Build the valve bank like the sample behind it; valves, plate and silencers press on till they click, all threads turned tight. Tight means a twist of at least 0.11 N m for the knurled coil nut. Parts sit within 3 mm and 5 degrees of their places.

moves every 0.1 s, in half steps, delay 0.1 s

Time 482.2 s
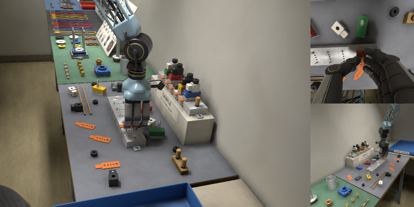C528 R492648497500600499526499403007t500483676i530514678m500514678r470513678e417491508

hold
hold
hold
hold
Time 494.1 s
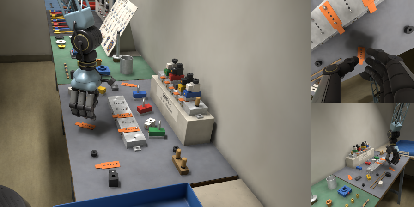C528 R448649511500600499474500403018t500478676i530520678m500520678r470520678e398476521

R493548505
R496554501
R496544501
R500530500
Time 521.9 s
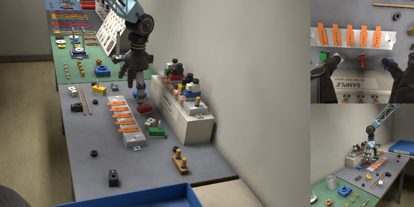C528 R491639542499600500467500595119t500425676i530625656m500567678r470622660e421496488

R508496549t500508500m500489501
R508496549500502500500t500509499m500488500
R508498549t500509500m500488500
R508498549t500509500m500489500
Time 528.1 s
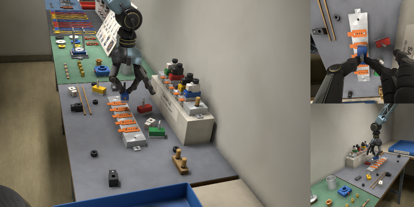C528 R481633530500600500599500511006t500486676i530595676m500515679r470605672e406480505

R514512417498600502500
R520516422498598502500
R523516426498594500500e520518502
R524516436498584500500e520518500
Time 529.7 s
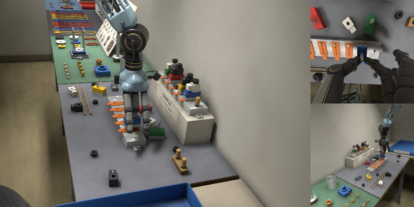C528 R489641500500600499533499406006t500486676i530595676m500515679r470605672e413486508

R500510498
R500512500
R500510500
R500510500
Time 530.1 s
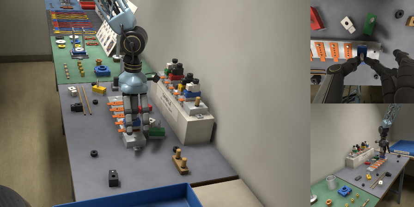C528 R489643499500600498532498405006t500486676i530595676m500515679r470605672e413487509

R500514502
R500518502
R500518502
R500522502
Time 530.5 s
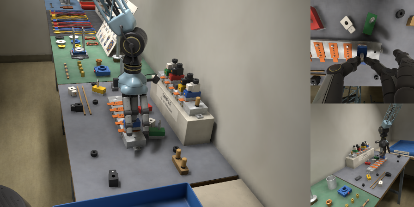C528 R489644499501600498532498405006t500486676i530595676m500515679r470605672e414488509

R500524500
R500522500
R500526500
R500532502
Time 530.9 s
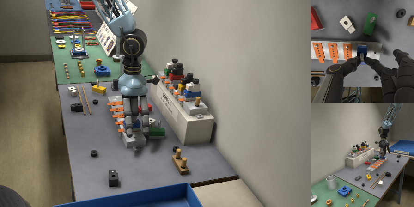C528 R489645499501600498532498405006t500486676i530595676m500515679r470605672e415488509

R500536502
R502502500
hold
hold
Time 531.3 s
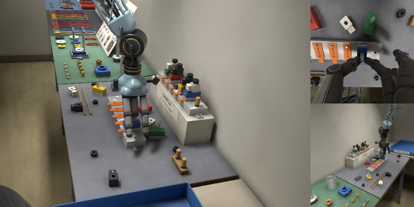C528 R489645499500600498532498405007t500485676i530595676m500515679r470605672e415488509

hold
hold
hold
R500498502
R500496502
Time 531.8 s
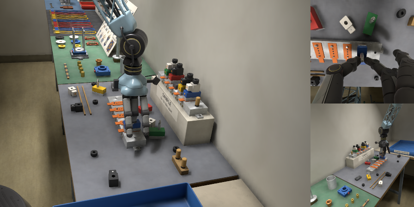C528 R489645499500600498532498405006t500485676i530595676m500515679r470605672e414488509

hold
hold
R500498500
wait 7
R500500500t500527486m500458475r500501499
Rt500519490i500508496m500469483r500507495
Rt500504497i500517491m500489494r500510493
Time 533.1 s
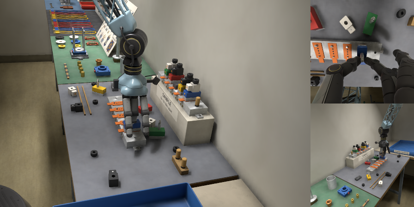C528 R489645499501600498532498405006t500485676i530595676m500515679r470604672e414488509

Rt500494500i500525484m500503499r500513491
Rt500493500i500516489m500504499r500513490
Rt500492501i500513490m500505500r500510492
Rt500496501m500503501r500506495
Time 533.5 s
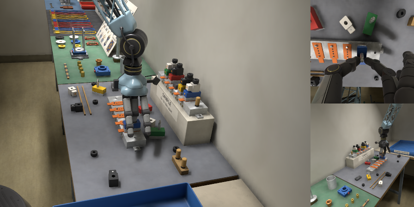C528 R489645499501600498532498405011t500482675i530618663m500516677r470619662e414488509

Rt500499500r500503497
hold
Rr500502498
hold
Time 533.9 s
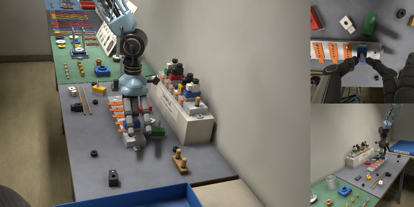C528 R489645499501600498532498405018t500478676i530625657m500520678r470622659e414488509

Rr500504496
hold
R500496500t500499500m500501500
R500480502500498500500
R500464502500494500500r500503497
R501448504500480500500
R505444507500460500500r500503497
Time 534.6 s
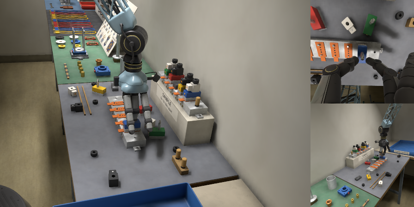C528 R489642500501600498534498406019t500478676i530625657m500520678r470622660e412486509

R513448512500434500500
R514458516500414500500
R518470516500402500500
R516480518500396498500r500503497
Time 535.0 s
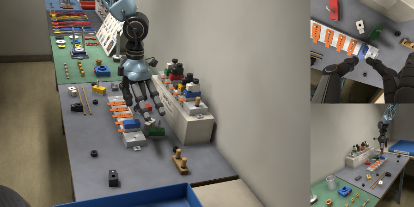C528 R491631502502600498570498429020t500478676i530625657m500520678r470621660e407481504

R516488518500396498500
R518492518500396498500e506506448
R518498518500396498500r500503497e511512447
R518502518500396498500e513516447
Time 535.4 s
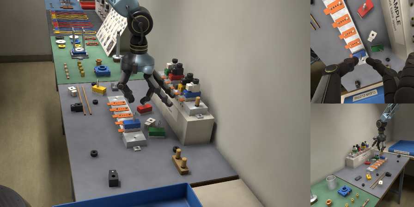C528 R494628506503600500600497496020t500478676i530625657m500521678r470620661e408481495

R516506518500396498500r500503497
R518506518502396498500r500503497
R518508518502398500500r500503497
R518512518502398500500r500503497
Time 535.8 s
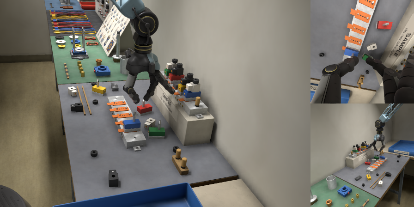C528 R498629510504600503575496566020t500478676i530625657m500521678r470618663e411485485

R518514518502396498500
R516516518502396498500r500505496
R518518518502396498500
R518522520500396500500e534554456
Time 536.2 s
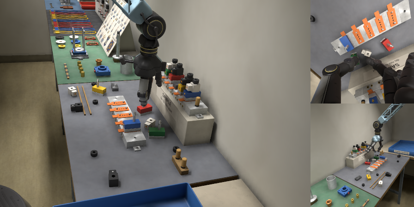C528 R502632514501600505511495599020t500478676i530625657m500521678r470616664e416493475

R518526518500398500500r500505496e535558460
R518528516502402500500r500504496
R514530516502414500500
R512530514502430498500r500504496
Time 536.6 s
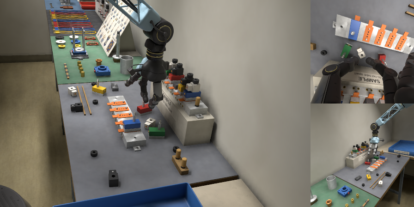C528 R505637517496600505441494581020t500478676i530625657m500521678r470622660e423504467

R507528511500452498500
R505524507500470500500
R501514504500486500500
hold
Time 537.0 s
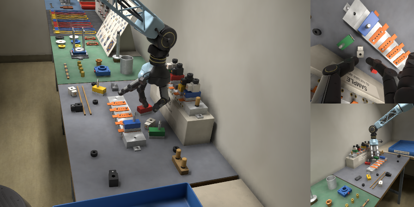C528 R507642520495600504415493552020t500478676i530625657m500521678r470621660e428512465

hold
R498500500
R500504498
R500518498
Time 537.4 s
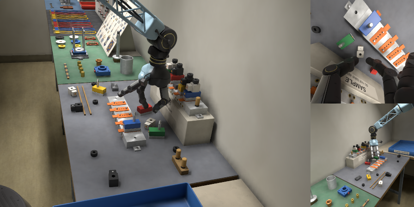C528 R507643520495600504414494551020t500478676i530625657m500521678r470621660e428512465

R500532498498502500500
R500546500
R500548500r500505496
R500540500
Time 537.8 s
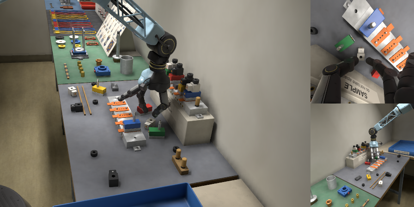C528 R507649519495600503415494552020t500478676i530625657m500521678r470621660e430515466

R500526498r500502498
R500512500
hold
hold
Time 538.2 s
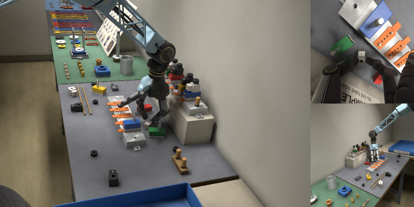C528 R507655519495600503415494552019t500478676i530625657m500521678r470625657e432519467

Rt500502500m500497500
Rt500505500m500494500
hold
Rt500505500m500494499
Rt500505500m500494499
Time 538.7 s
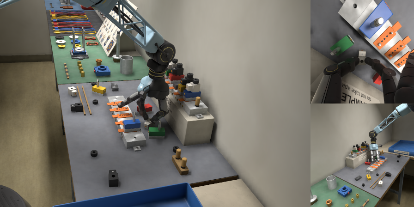C528 R507655519495600503414494552013t500481676i530625657m500517679r470625657e432518467

R500502500t500505500m500494500
Rt500505500m500499500
Rt500505500m500499499
Rt500505500
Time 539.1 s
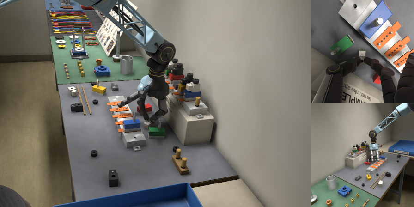C528 R507655519495600503414494552006t500485676i530625657m500515679r470625657e432518467

R498502500t500501499m500495498
Rt500505498i500498502m500486495r500496503
Rt500510495i500494505m500478491r500493506
R500502500t500513493i500491508m500474488r500492506
Ri500492506r500492506
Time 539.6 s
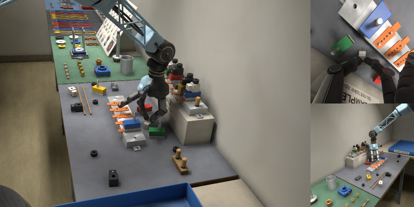C528 R507655519495600503414494552005t500487676i530622659m500515679r470621660e432518467

Ri500492506r500492506
Rt500514494i500492506r500492505
Ri500492505r500492505
R500496500i500492505r500492505
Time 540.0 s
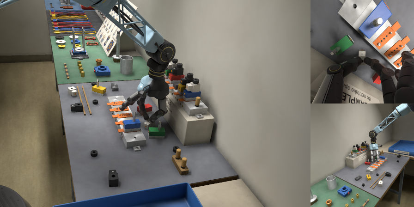C528 R507655519495600503414494552005t500487676i530612667m500515679r470611667e432518467

R500484500r500492505
R500468498500502500500i500494503r500492505
R497446496500506500500i500495503r500493504
R489428489500512500500i500495502
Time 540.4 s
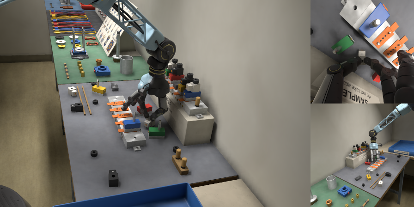C528 R507652519495600503415494552005t500486676i530604672m500514679r470601674e431516467

R477410475500526500500i500496502
R464406461500540500500
R454414448500554500500i500496501r500499500
R447432441500562502500
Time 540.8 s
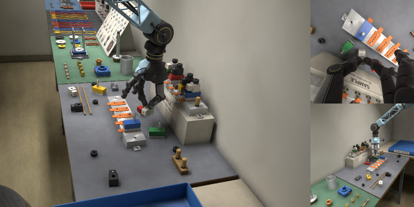C528 R503635515496600504425495566005t500486676i530598675m500514679r470597676e421503465

R451456443502560502500e439440484
R458476452502550502500r500498500e453458486
R470494466500536502500e471476492
R481504477500522502500e486486498
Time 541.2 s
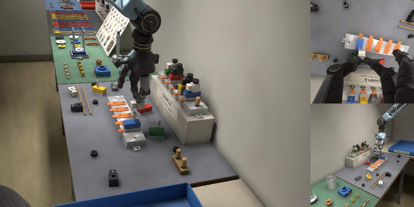C528 R493625503498600506458494590005t500486676i530595676m500514679r470595676e408489462

R491506491500510502500e496496500
hold
hold
hold
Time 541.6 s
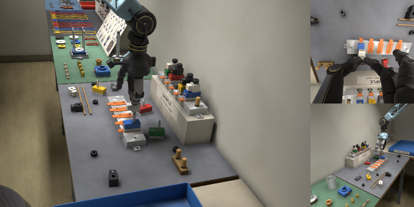C528 R491626500498600506468494594005t500486676i530595676m500514679r470594676e406488462

R500500500
R498504500498500502500
R498508502498498502500
R500510502
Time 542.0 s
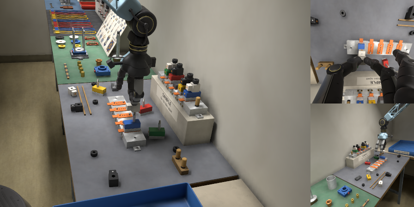C528 R491626500497600505467494594005t500486676i530595676m500514679r470594676e407488462

R500510500
R498510498
R498512500
R500512500
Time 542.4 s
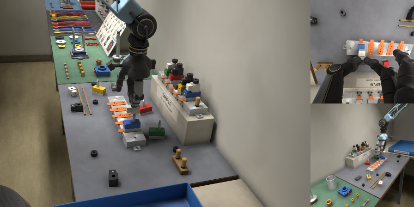C528 R490628501497600505467494594005t500486676i530595676m500514679r470594676e408489462

R500510500
R500510500
R500510500
R500510500
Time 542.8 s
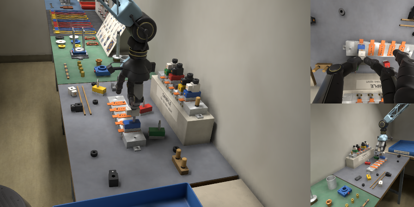C528 R490631501497600505467494594005t500486676i530595676m500514679r470594676e409490462

R500510500
R498510500
R500510500
R500510500
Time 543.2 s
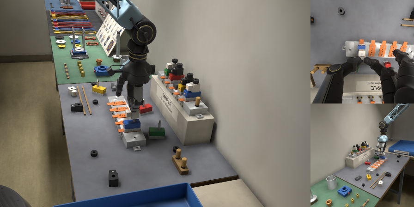C528 R490633500497600505467494594005t500486676i530595676m500514679r470594676e410491462

R500510500
R500512500
R500512500
R500510500
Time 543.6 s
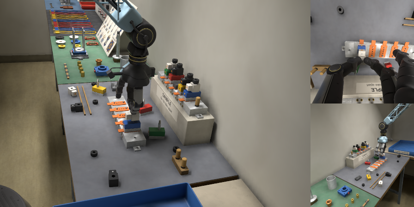C528 R491635501497600505467494594005t500486676i530595676m500514679r470594676e411492462

R500508500
R500510500
R500510500
hold
